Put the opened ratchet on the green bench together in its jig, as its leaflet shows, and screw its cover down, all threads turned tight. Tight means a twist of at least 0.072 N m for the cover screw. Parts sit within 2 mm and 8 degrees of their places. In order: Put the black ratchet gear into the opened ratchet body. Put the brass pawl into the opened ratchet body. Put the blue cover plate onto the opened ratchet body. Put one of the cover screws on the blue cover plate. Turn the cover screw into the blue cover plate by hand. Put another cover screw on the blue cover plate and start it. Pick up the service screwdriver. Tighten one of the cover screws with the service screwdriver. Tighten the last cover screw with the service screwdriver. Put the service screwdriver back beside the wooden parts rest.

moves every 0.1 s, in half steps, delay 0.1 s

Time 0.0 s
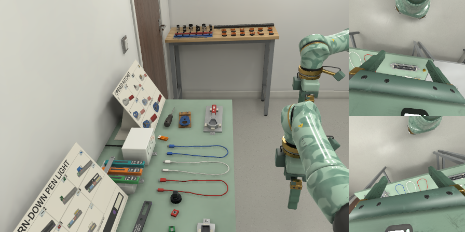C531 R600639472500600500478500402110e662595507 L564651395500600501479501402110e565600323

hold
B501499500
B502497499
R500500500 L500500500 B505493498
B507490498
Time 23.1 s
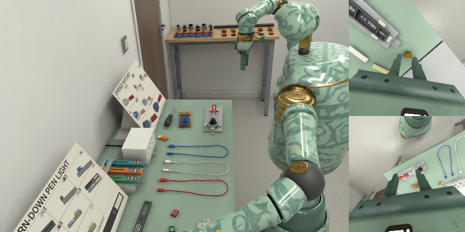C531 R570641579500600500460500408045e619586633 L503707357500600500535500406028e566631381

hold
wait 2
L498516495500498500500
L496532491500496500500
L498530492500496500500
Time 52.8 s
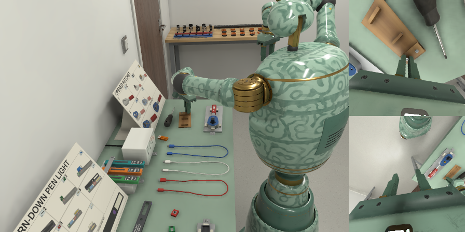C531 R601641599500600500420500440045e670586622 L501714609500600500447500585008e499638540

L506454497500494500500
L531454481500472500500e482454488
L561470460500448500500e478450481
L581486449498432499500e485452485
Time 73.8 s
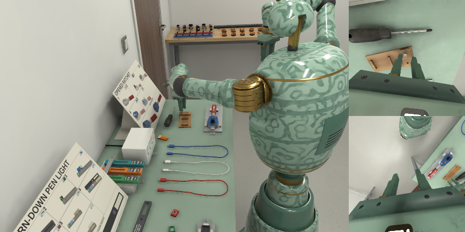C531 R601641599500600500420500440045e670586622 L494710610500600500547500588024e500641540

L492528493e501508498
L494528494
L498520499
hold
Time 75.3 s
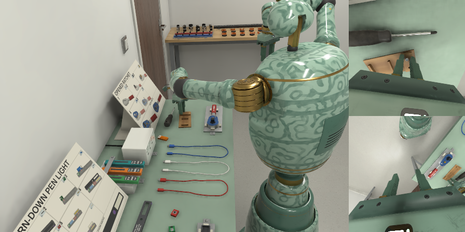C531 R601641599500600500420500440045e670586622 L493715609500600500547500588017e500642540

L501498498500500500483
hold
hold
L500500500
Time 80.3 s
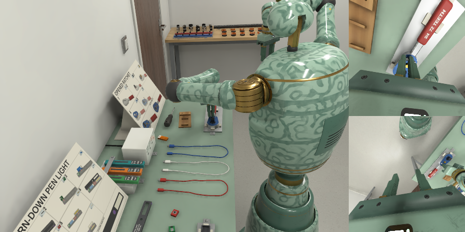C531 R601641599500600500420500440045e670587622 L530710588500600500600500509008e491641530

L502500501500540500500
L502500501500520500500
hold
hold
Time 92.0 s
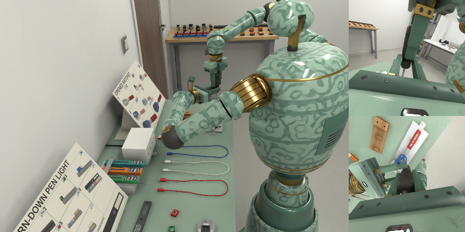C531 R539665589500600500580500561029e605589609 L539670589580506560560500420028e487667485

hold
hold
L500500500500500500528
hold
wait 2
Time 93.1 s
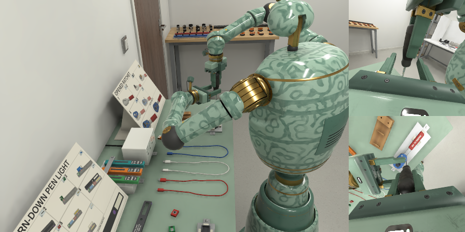C531 R539666589500600500564500577029e605589609 L536671587579508560560500420056e487667484

R497504496500388500500 L434510450492500510500e505500450
R499504497499388502500 L438512452492500510500e506502456
R499504497499386502500 L447510459495500509500e503496465
R501506498500386500500 L465506472496500507500e499490477
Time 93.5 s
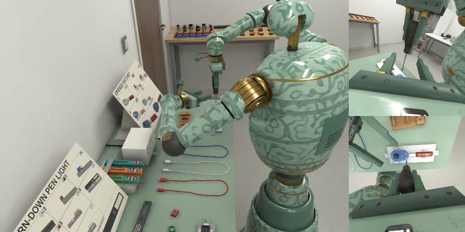C531 R538667588500600500476500597029e604592611 L522673577578517560561500421056e488666472

R498506499500388500500 L478504481
R499504497499388502500 L490502490
R499504497499388502500
R499504497500388500500
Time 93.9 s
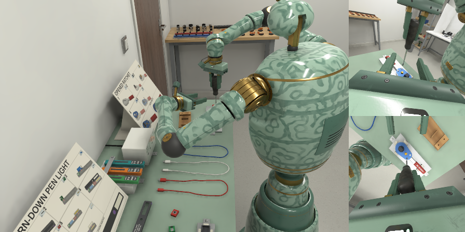C531 R538668588500600500418500557029e604594611 L518674574578519560561500421056e488665470

R499504497500388500500
R499504497499386502500
R498504499499386502500
R500506500500388500500
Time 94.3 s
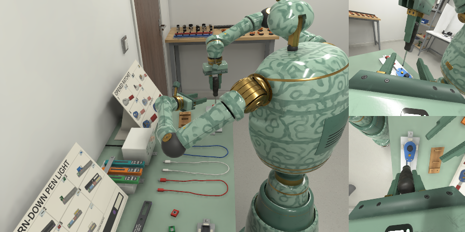C531 R537669588500600500406500467029e603596612 L519674574578519560561500421056e487665470

R499504497500394500500
R499502497500432500500
hold
R503498499500496500500
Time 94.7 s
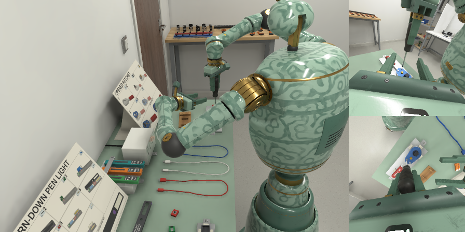C531 R537670587500600500433500426029e602597612 L519674574578519560561500421056e487665470

hold
R500498500
hold
hold
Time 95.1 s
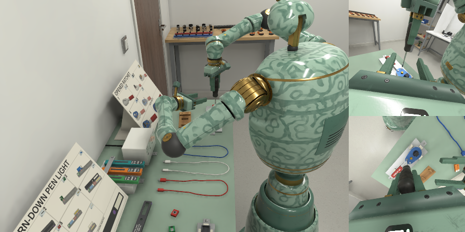C531 R537670588500600500433500425029e603597612 L519674574578519560561500421056e487665470

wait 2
R503506499
R503516499
R502518501
R502514501500508500500
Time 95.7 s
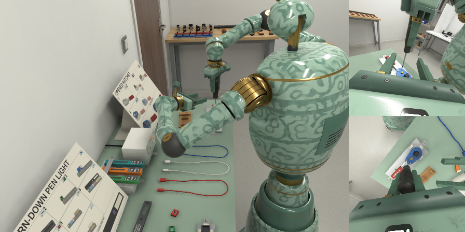C531 R537673588500600500433500426029e602598612 L519674574578519560561500421056e487665470

R503508499500548500500
R503508499501590498500
R501508498501612498500
R500508500501618498500e495496493
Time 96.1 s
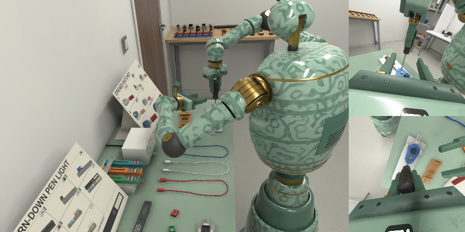C531 R537673587499600500408499460029e602598613 L519674574578519560561500421056e488665470

R500508500499620497500
R500508500498618499500
R501508498500618500500
R501508498500618500500
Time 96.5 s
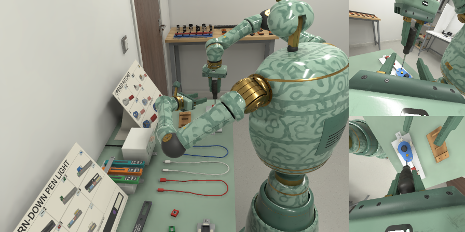C531 R537673588500600500411500545029e602597612 L519674574578519560561500421056e487665470

R501508498500618500500
R500508500498616499500
R500508500498618499500
R500508500500610500500
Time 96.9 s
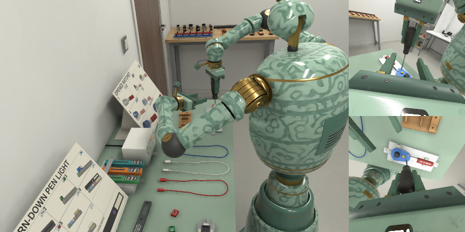C531 R537673588500600500475500597029e602597612 L519674574578519560561500421056e487665470

R501508498500572500500
hold
hold
hold
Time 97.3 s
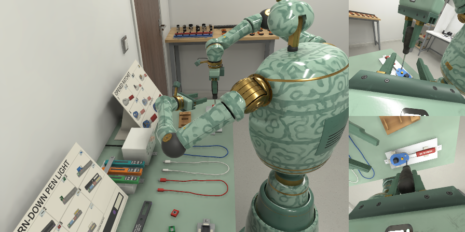C531 R537673588500600500517500599029e602596611 L519674574578519560561500421056e487665470

R500508500500542500500
R502506501500586500500e497496496
R502506501500602500500
R503506499500604500500
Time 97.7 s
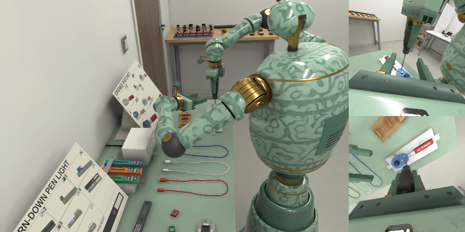C531 R537673588500600500553500585029e602596611 L519674574578519560561500421056e487665470

R503506499500604500500
R500506500500604500500
R500506500499604497500
R500506500501604498500
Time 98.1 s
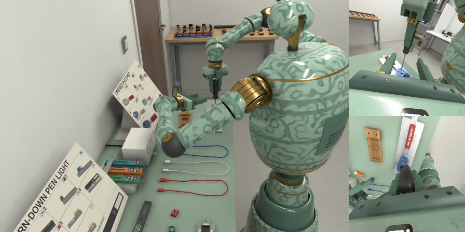C531 R537673588500600500599500515029e602595610 L519674574578519560561500421056e487665470

R503506499500604500500
R502506501500604500500e499490493
R500506500500604500500
R500506500501598498500
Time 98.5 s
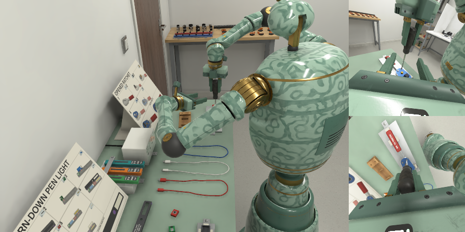C531 R538673588500600500582500443029e602593609 L519674574578519560561500421056e487665470

R500506500501562498500
R502506501500524500500
hold
hold
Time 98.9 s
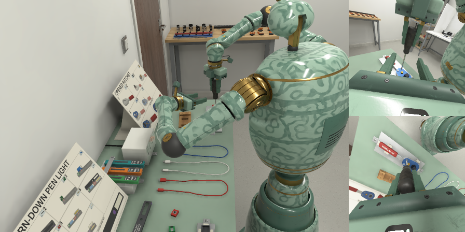C531 R538673588500600500563500423029e602592608 L519674574578519560561500421056e487665470

R501498498501506498500
R499490497501504498500
R501490498500460500500
R501494498500408500500
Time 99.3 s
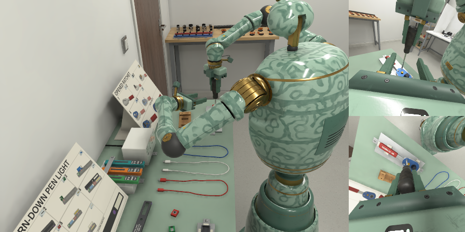C531 R537672588500600500570500429029e602592608 L519674574578519560561500421056e487665470

R502498501500384500500
R499498502499380502500
R500498500499378502500 L500500500
R500498500501378503500
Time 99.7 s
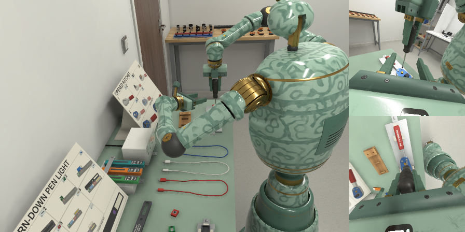C531 R537672588500600500600500508029e602594610 L519674574578519560561500421056e487665470

R500500500502378501500
R500500500500378500500
R501498498500378500500
R500498500499378502500
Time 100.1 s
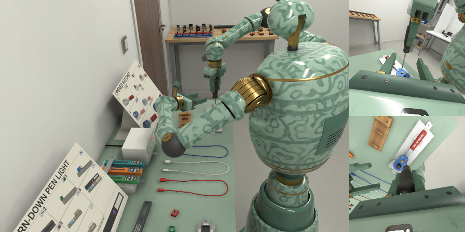C531 R537672588500600500565500576029e602595610 L519674574578519560561500421056e487665470

R500498500499380502500
R500500500500378500500
R501500498500380500500
R501498498500380500500
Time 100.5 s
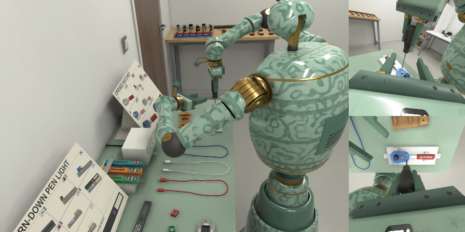C531 R537672588500600500481500598029e602596611 L519674574578519560561500421056e487665470

R501498498499380502500
R501498498499378502500
R501500498500378500500
R500500500500380500500
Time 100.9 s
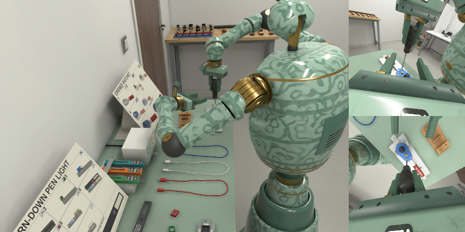C531 R537672588500600500407500536029e602597612 L519674574578519560561500421056e487665470

R500498500500380500500
R503498499500378500500
R503498499500380500500
R501500498499386502500
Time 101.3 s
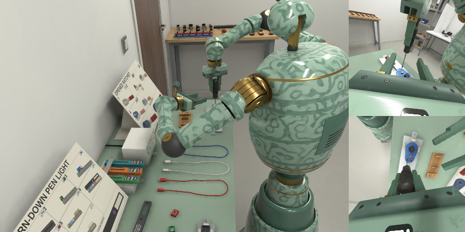C531 R537672588500600500413500450029e602598612 L519674574578519560561500421056e487665470

R501508498499428502500
R503514499500482500500
R502510501501546498500
R500506500501594498500
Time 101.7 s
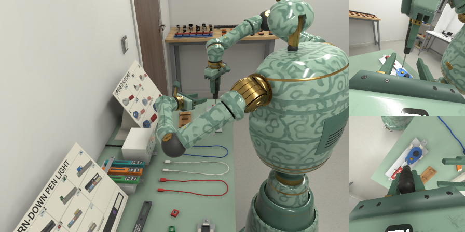C531 R537673587500600500423500436029e602599613 L519674574578519560561500421056e488665470

R500506500501616498500e499498497
R502506501500620500500
R502506501500622500500
R502506501500622500500
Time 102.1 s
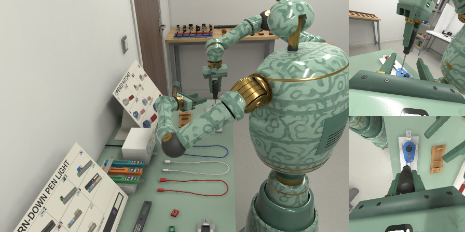C531 R537673587500600500400500505029e602598613 L519674574578519560561500421056e488665470

R500506500501622498500
R500506500499622497500e498494495
R502506501500622500500
R503506499500622500500
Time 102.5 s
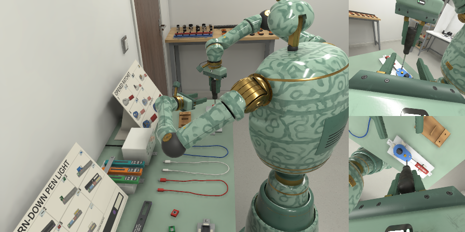C531 R537673588500600500441500581029e602598612 L519674574578519560561500421056e488665470

R502506501501622498500
R502506501499622497500
R503506499499622497500
R503506499501622498500
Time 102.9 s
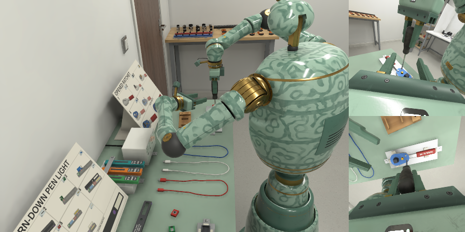C531 R537673588500600500525500597029e602597612 L519674574578519560561500421056e488665470

R503506499501622498500
R503506499501622498500
R501506498500622500500
R501504498498622499500
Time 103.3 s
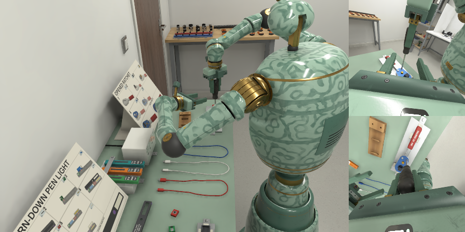C531 R537674588500600500591500542029e602596611 L519674574578519560561500421056e488665470

R501504498498622499500
R501504498500622500500e497494494
R501504498501622498500
R501504498498614499500
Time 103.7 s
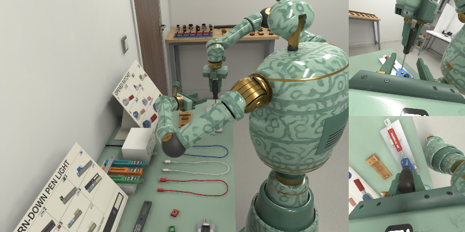C531 R538674588500600500590501456029e602595610 L519674574578519560561500421056e488665470

R501504498498572499500
R501504498500528500500
hold
hold
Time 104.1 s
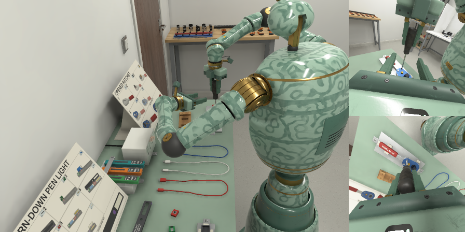C531 R538674587500600501563501422029e602594610 L519674574578519560561500421056e488665470

R500496500498506499500
R502488501498502499500
R502488501500460500500
R503494499499410502500
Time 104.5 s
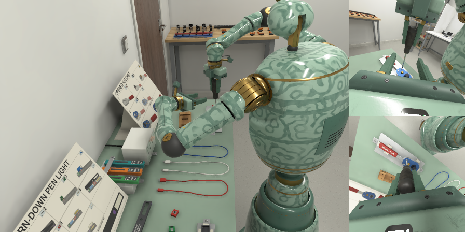C531 R538672588500600500571500429029e602593610 L519674574578519560561500421056e487665470

R500498500499384502500
R499498502500380500500
R500498500502380501500
R501498498501378503500
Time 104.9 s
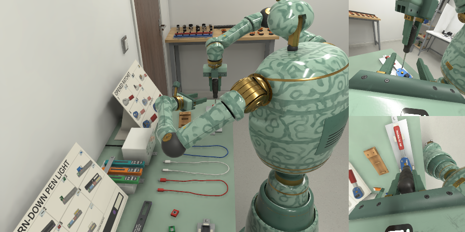C531 R537672588500600500600500497029e602595611 L519674574578519560561500421056e487665470

R500498500499378502500
R500500500500378500500
R500500500500380500500
R501500498500378500500
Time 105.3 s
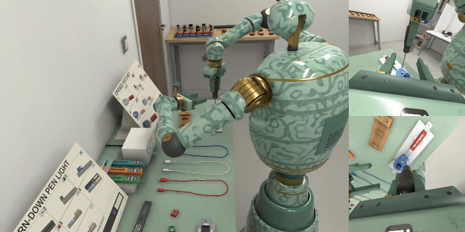C531 R537672588500600500556500583029e602596612 L519674574578519560561500421056e487665470

R501498498499378502500
R500498500499380502500
R500498500500380500500
R501498498500378500500
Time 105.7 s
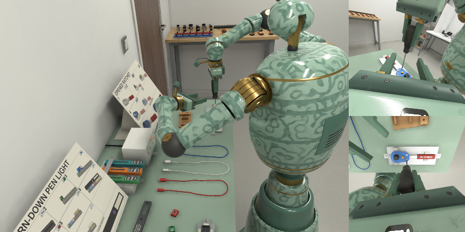C531 R537672588500600500471500596029e602597612 L519674574578519560561500421056e488665470

R501500498499378502500
R501500498499380502500
R500498500500378500500
R501498498500380500500
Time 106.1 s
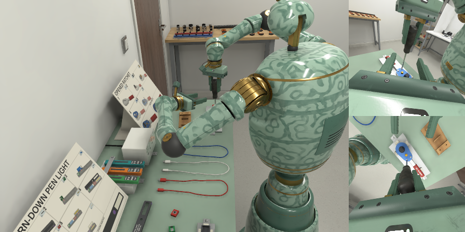C531 R537672588500600500407500537029e602598612 L519674574578519560561500421056e488665470

R501498498499378502500
R503500499499378502500
R502498501500378500500
R500500500500386500500
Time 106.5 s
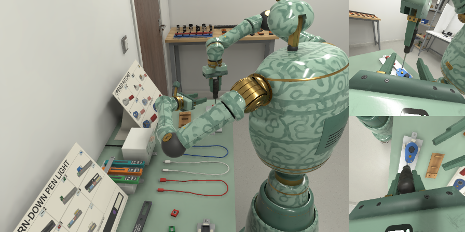C531 R537672588500600500408500461029e603598613 L519674574578519560561500421056e488665470

R501506498500428500500
R501514498500482500500
R500510500502544501500
R500504500500592500500
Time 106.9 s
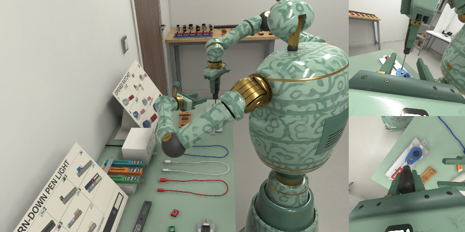C531 R537674587500600500428500430029e602599613 L519674574578519560561500421056e488665470

R500504500500616500500e500492496
R500504500500622500500
R500504500501622498500
R502504501501622498500
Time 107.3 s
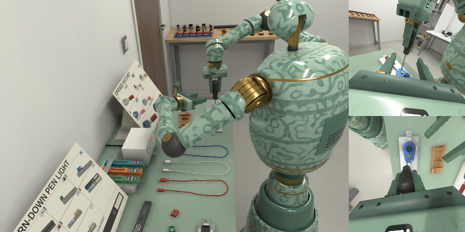C531 R537674588500600500400500505029e602598612 L519674574578519560561500421056e487665470

R502504501500622500500
R502504501500624500500
R502504501501622498500
R500504500501622498500
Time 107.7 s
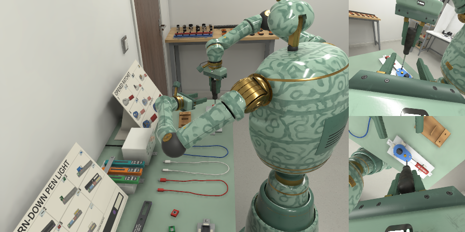C531 R537674588499600500441500581029e602598612 L519674574578519560561500421056e487665470

R503504499501622498500
R503504499501622498500
R503504499501622498500
R503504499501622498500
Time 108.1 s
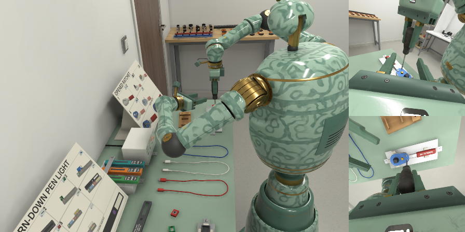C531 R537674588500600500525500597029e602597612 L519674574578519560561500421056e487665470

R503504499500624500500
R503504499500622500500
R503504499498620499500
R501504498499620497500
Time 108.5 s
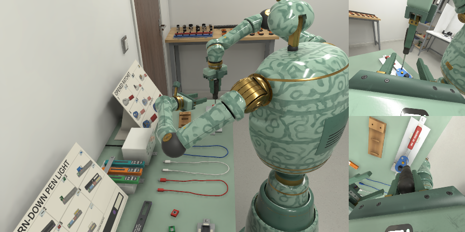C531 R537674588499600500591501542029e602597612 L519674574578519560561500421056e487665470

R501504498499622497500
R501504498498622499500
R503504499500622500500
R501504498500614500500
